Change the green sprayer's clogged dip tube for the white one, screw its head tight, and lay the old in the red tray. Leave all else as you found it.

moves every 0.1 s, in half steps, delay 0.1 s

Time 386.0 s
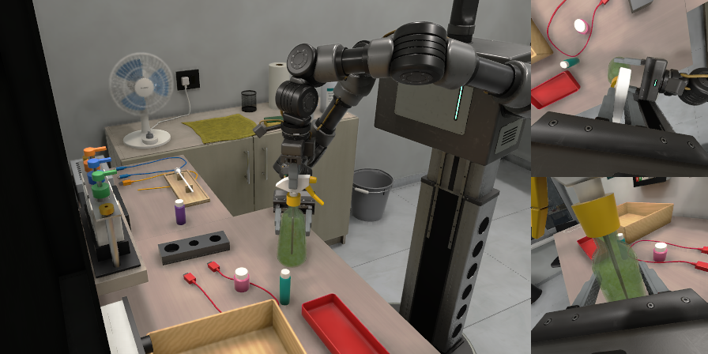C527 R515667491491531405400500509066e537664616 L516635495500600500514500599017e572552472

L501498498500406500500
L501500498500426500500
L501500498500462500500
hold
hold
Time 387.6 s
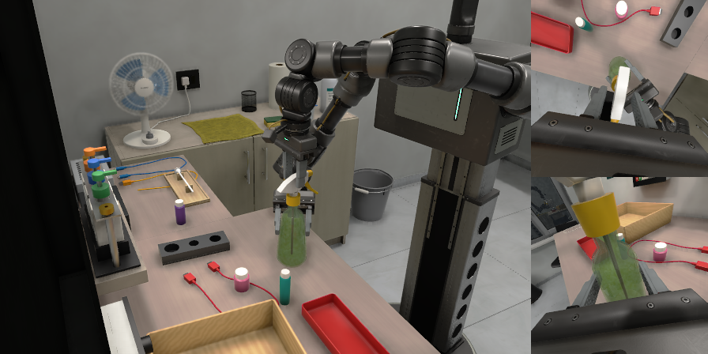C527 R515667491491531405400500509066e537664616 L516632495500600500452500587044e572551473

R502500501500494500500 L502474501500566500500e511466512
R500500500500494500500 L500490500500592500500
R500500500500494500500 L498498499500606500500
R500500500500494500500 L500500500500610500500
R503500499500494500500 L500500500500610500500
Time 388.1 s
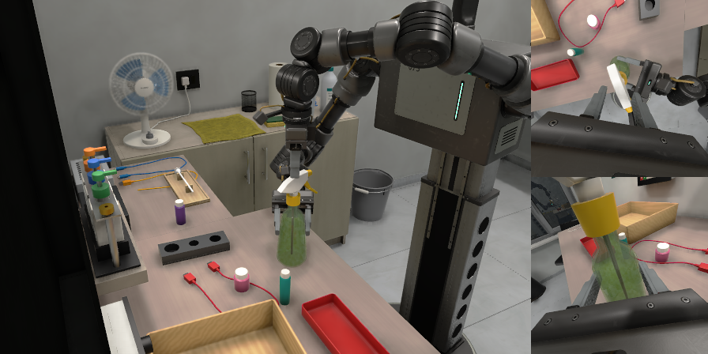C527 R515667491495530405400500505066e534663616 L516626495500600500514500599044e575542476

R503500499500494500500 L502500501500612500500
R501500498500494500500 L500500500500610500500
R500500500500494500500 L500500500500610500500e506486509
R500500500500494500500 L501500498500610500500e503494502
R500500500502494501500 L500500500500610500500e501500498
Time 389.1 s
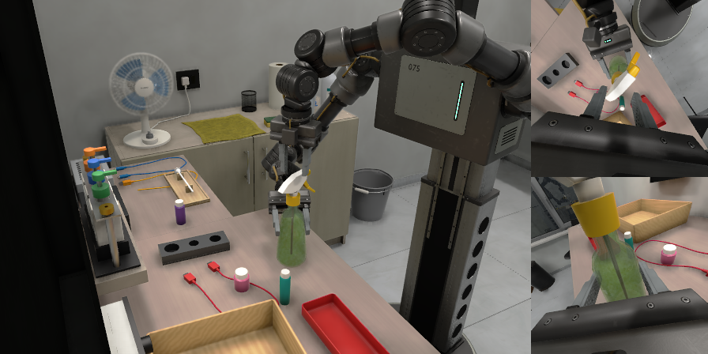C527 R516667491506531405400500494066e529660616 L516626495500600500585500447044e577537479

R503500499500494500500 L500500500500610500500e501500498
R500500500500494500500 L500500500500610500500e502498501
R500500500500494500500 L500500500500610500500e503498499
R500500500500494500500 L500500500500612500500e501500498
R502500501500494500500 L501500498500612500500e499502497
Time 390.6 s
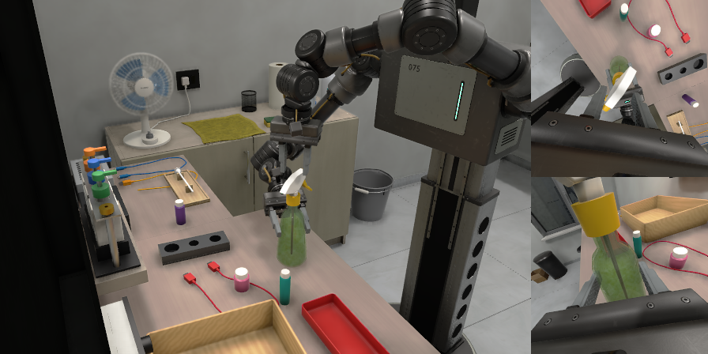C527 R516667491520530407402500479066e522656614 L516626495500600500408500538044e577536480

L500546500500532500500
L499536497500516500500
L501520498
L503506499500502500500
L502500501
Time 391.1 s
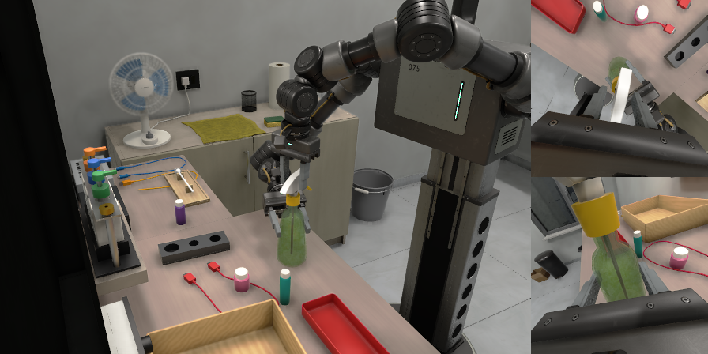C527 R516667491521530407402500478066e522656614 L516635495500600500424500564044e575540479

L500500500500500500469
hold
hold
hold
hold
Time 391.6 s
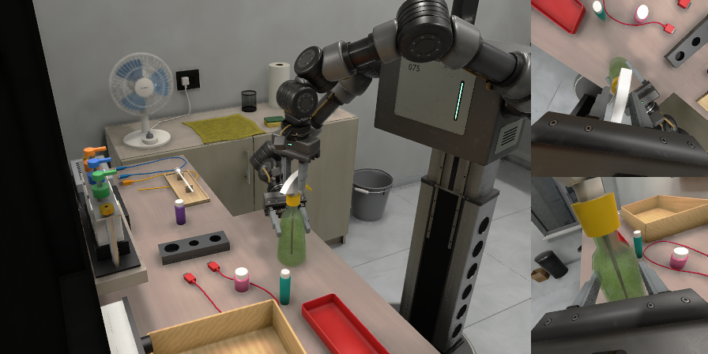C527 R516667491521530407402500478066e522656614 L516635495500600500424500565027e575540479

hold
L500500500500496500500
R498500499500502500500 L500500500500474500495
R498500499500504500500 L500500500500446500500
R500500500500506500500 L503500499500420500500
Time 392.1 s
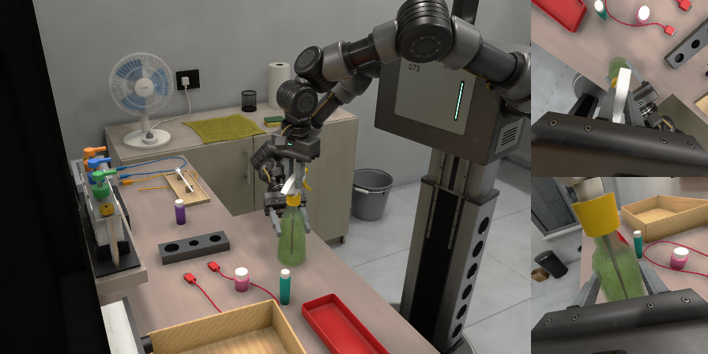C527 R516667491520530407402500479066e522656614 L516635495500600500419500559017e575541479

R500500500501508498500 L503500499500402500500
R498500499501508498500 L501500498500396500500
R498500499500508500500 L500500500500396500500
R497500501500508500500 L500500500500394500500
R500500500501508498500 L500500500500394500500
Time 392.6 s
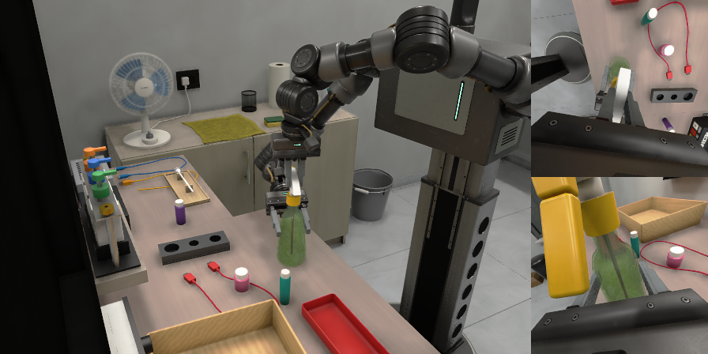C527 R516667491514530406401500485066e525657615 L516635495500600500402500479017e574546475

R498500499501508498500 L501500498500394500500
R500500500500508500500 L501500498500392500500
R500500500500508500500 L501500498500392500500e498510496
R500500500500506500500 L501500498500392500500e499500502
R499500502500506500500 L500500500498394499500e501494506
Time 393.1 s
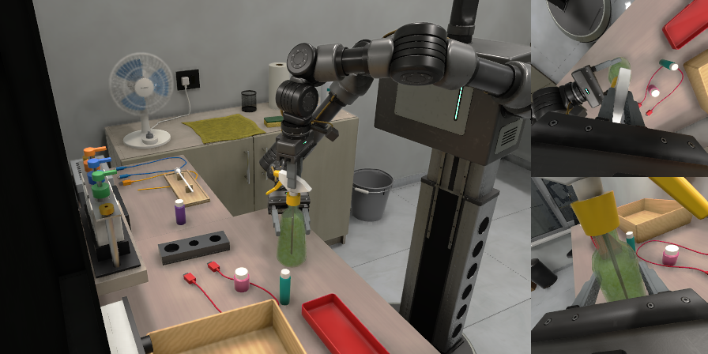C527 R516667491508530405400500492066e528659616 L516635495500600501462501408017e572551472

R499500502500508500500 L500500500498392499500e499496504
R499500502500508500500 L500500500498392499500
R500500500500508500500 L501500498498394499500e499504502
R500500500500508500500 L501500498498392499500e501496506
R500500500500508500500 L501500498498392499500e501494506
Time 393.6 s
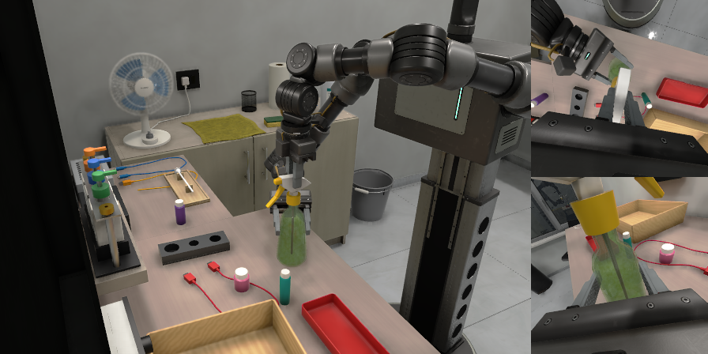C527 R516667491501531405400500499066e531661616 L516635495500600501553501415017e572551472

R499500502500508500500 L501498498498392499500e499496504
R497500501500506500500 L501496498498396499500e499496504
R497500501500506500500 L501496498498392499500e501498503
R499500502500508500500 L501494498498394499500e499498504
R499500502500508500500 L501494498498402499500e501494506
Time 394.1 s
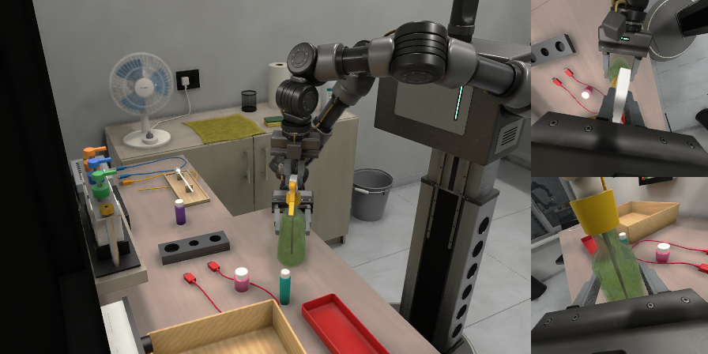C527 R515667491495531405400500505066e534663616 L516635495500600501600500495017e573551472

R499502502500506500500 L501494498498418499500
R500502500500504500500 L503496499498448499500
R500500500 L501496498498478499500
L500500500
hold
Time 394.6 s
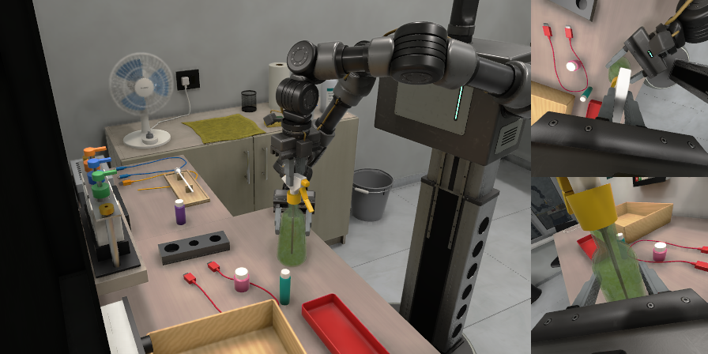C527 R515667491491531405400500510066e536664616 L516634495500600500585500552017e572551473

L500498500
L500486500e504486505
L501472498e509470508
L504460498500500500500e512458510
R500500500500500500517 L506454494500498500500e517460504
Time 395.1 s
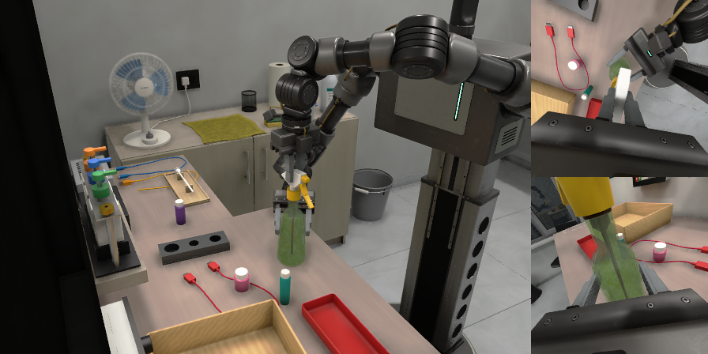C527 R515667491491531405400500510066e536664616 L516630495500600500585500552017e573548474

L524466470500490500500e524470468
L544484443500482500500e534480427
L558494419502474501500e545480405
L565498411503472499500e552476410
R503492499497496501500 L570498412501472498500e558480411
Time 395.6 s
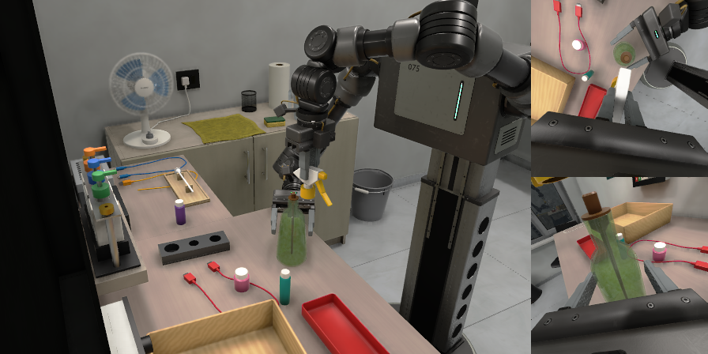C527 R515667491491531405400500510083e536664616 L525624482499600500577500564017e581540462

R502480504491492499500 L568498415498472499500e559490414
R499466504484488499500 L566498417500470500500e561496418
R501454503477482499500 L566500414501470498500
R502446504472476499500 L565500411501472498500
R504440505472476499497 L567500412500472500500
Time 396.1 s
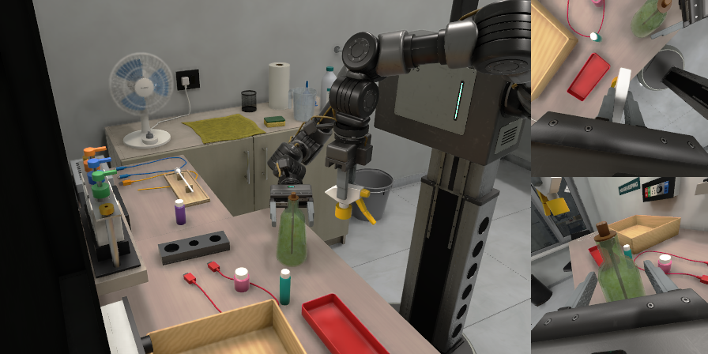C527 R515660492501518402400501499083e534662618 L542624460500600500558500582017e597538439

R503430507474478500500e479488498 L567498412498472499500
R503424507477482499500 L566498414498472499500e572490452
R502434504486490500497 L565500416500472500500e572482463
R502450501 L564498420500472500500e572486466
R500472500500500500497 L542498446500482500500
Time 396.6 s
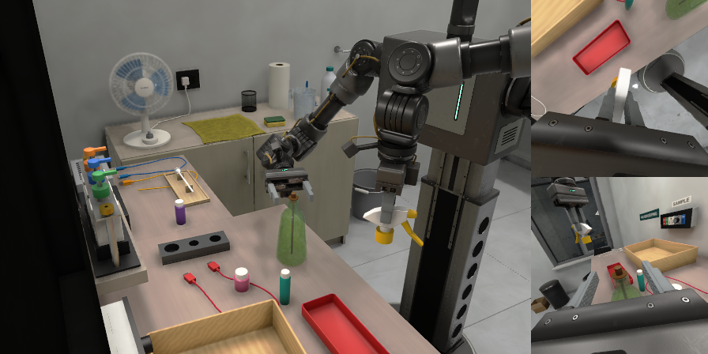C527 R516643493516500401401500484077e528659618 L559624437500600500535500594017e616537424

L517500478
L501500498498498499500
hold
hold
R499500504500500500466
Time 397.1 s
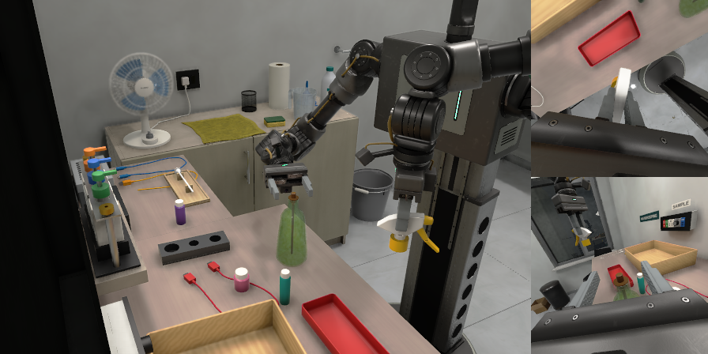C527 R516640493516500401401500484074e527658617 L563624432500600500529500596017e622536421

R498500506500500500460 L501500498
R496500507500500500460
R498500503500500500463
hold
hold
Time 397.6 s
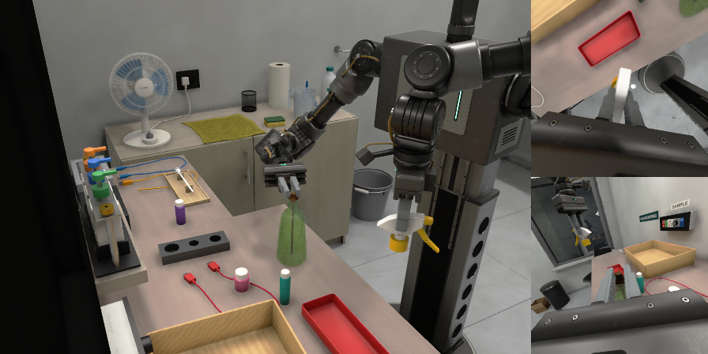C527 R515640494516500401401500484012e526658619 L563624432500600500529500596017e622536421

hold
R500496500 L506500494500498500500
R500486500 L527500465500488500500
R500470500 L551498433500478500500
R503454499 L566498414502472501500
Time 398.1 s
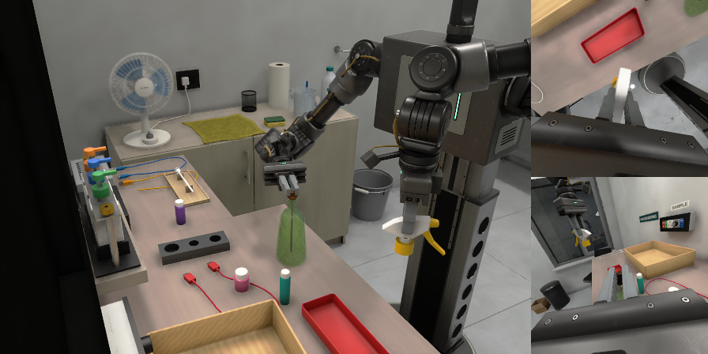C527 R515639495516500401401500484011e526657618 L566624428500600500524500597017e624537420

R504440498 L571500410500472500500
R501420498 L564500417500474500500e562506478
R497400501 L554500428498476499500e552502486
R496390502 L541498445498480499500
R499388502 L529498464498488499500
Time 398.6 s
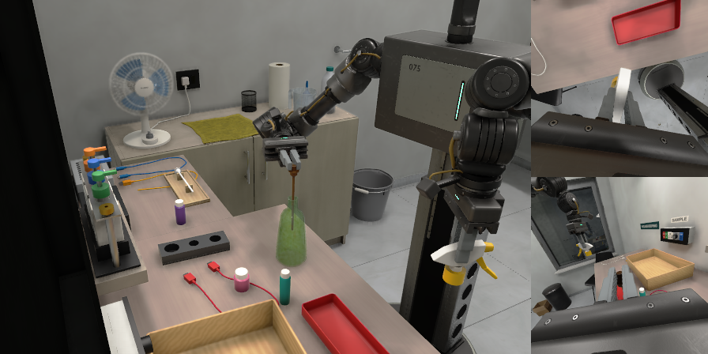C527 R515619494516500401401500484011e517651615 L582624407500600500501500600017e641539413

R500386500 L515498481500494500500
R501388498498498499500
R493402488499500490500
R486424474502502479500
R478456457503506471500
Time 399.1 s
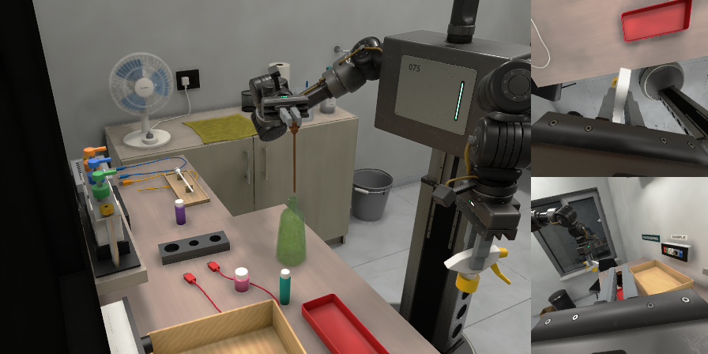C527 R514591493516499401401505484011e502636607 L585623403500600500497500600017e644540412

R476486449503508466500
R477506447504512464500
R482512450505514463500
R485518454507516464500
R488522456508518467500
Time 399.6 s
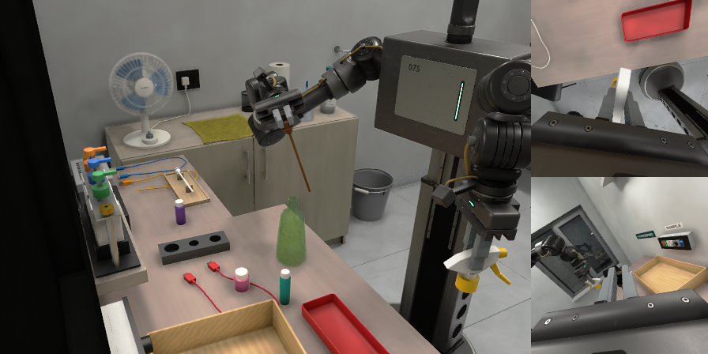C527 R509589480507499400407535493011e500634593 L585624403500600500497500600017e644540412

R490526457509520468500
R494528458511522469500
R495532461511524469500
R497534465510524471500
R499538466510524471500
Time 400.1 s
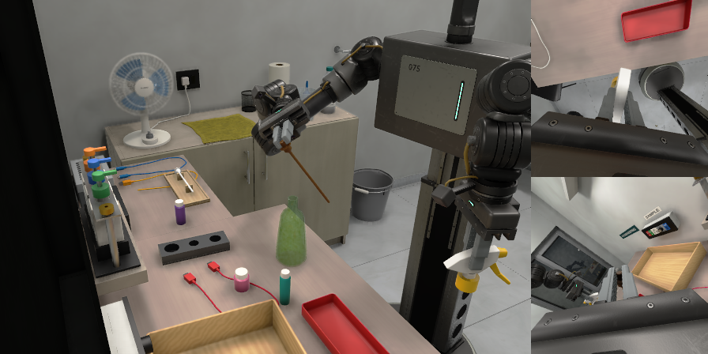C527 R507597469489508401421560514011e503637581 L585624403500600500497500600017e644540412

R500538467510524473500
R502540468510526473500e530514448
R505544470510528473500e535516446
R508546474510528473500e538516449
R508544474509528475500
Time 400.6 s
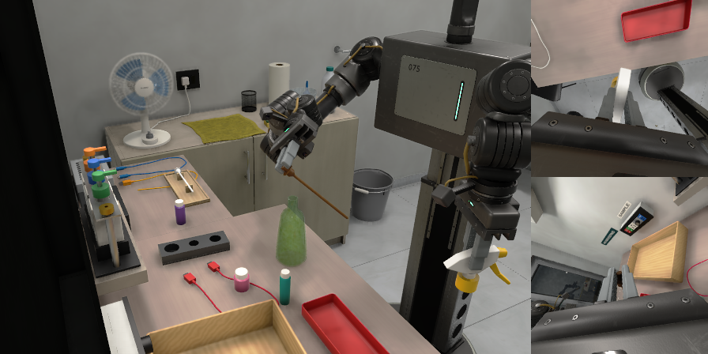C527 R507608460470522407445575536011e510640569 L585624403500600500497500600017e644540412

R509546475509530475500
R510548478509530475500
R511550479508530477500
R513550480508530477500
R514550483508530477500
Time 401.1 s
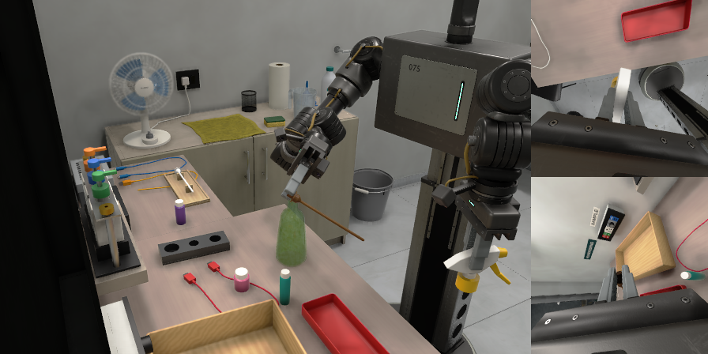C527 R510620454454538420474581553011e518643559 L585624403500600500497500600017e644540412

R517552482507530478500
R515552484507532478500
R517552485507532478500
R520554484505532477500
R522556485505532477500
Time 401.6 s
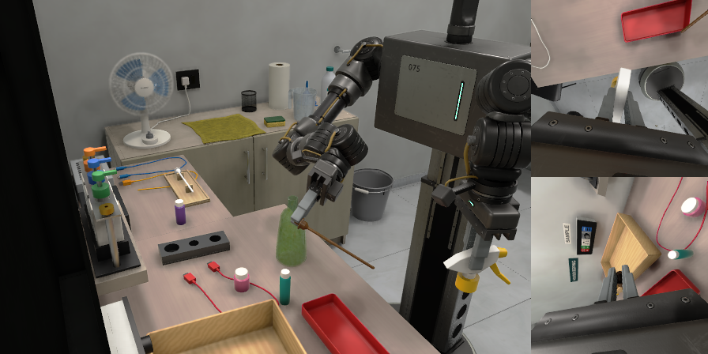C527 R514634449443553437507579560011e519638550 L585624403500600500497500600017e644540412

R522554485504532479500
R523554487504532479500
R524556489504532479500
R525558490503532481500
R528556490502534479500
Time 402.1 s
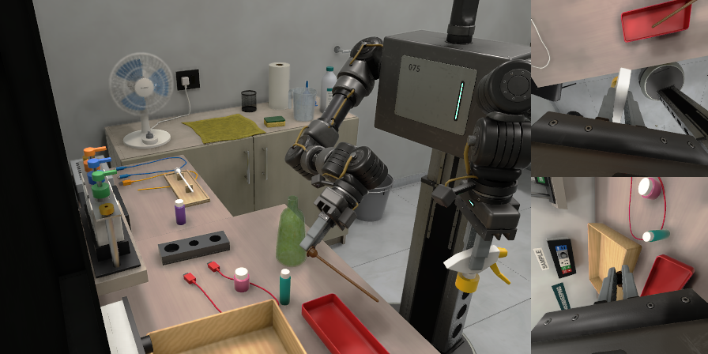C527 R519649446439566457540573556011e528637540 L585624403500600500497500600017e644540412

R528556490502534479500
R527554491502532482500
R526550493501528484500
R520538494502522487500
R512526496501514491500
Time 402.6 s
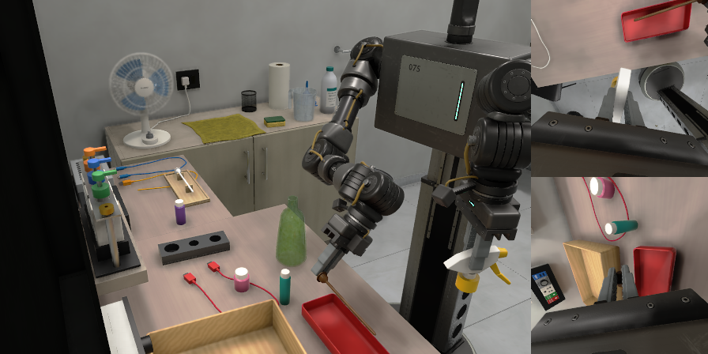C527 R526663443441577475565564542011e539636531 L585624403500600500497500600017e644540412

R506512499501508496500
hold
hold
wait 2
R499512497
R501530496
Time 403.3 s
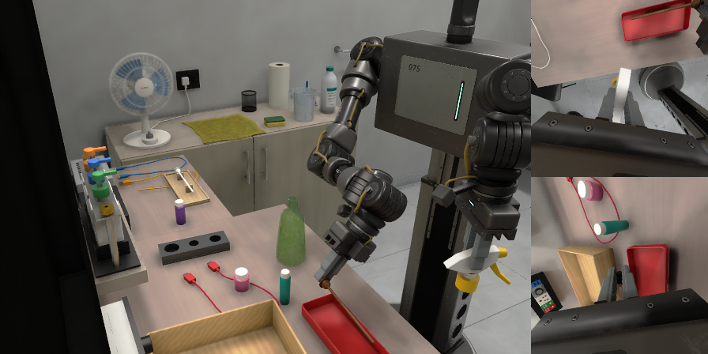C527 R527665443442579479569561539011e543636529 L585624403500600500497500600017e644540412

R501554491 L500500500
R502568489
R502566494
R502558497
R501544498
